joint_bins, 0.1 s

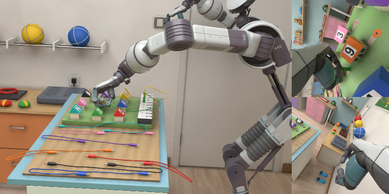R joints 151 95 -90 128 87 -85 34, 521 -457 402, 0 1 -100, 100 0 0, 8, tips 24 38 133, 27 78 136, 8 54 93. L joints -48 143 53 95 45 -76 67, 839 313 74, -3 61 -79, -100 -7 -1, 0, tips 21 -51 131, 28 -65 135, 9 -54 89. Torso joints 402. Base. Camera 457 2134 688, 8 -96 -28, -99 -10 5

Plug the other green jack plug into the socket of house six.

128 128 128 128 128 128 128 17 128 128 128 128 128 128 128 128 128 127 128 128 127 128 129 128 0 128 128 128 128 128 128 128 128 128 128 128 128 128
